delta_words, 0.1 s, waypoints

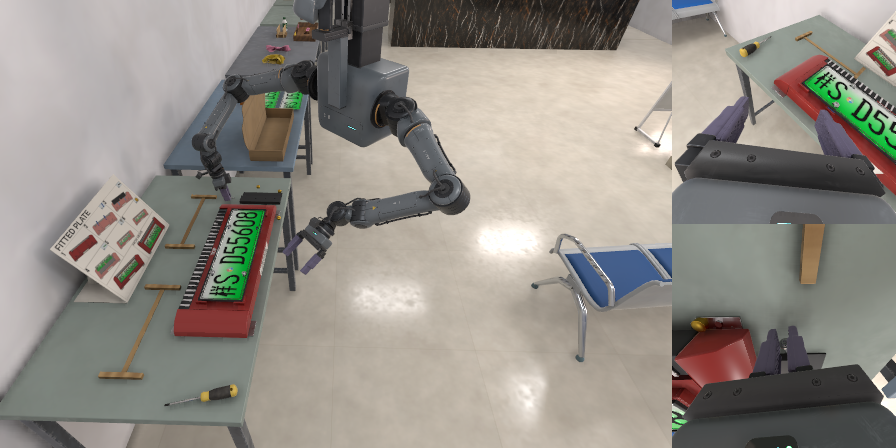R -500 1073 1428, 16 99 1, -15 1 99, 15. L -122 904 858, -67 53 -52, -62 -1 79, 94. Base. Camera 1100, 1 66 76, 100 -1 0

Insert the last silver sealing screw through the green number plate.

R right 10 up 34 near 9 tipnear 4 ccw 3 tipleft 3 close 15 L up 1 tipaway 0 B500500500
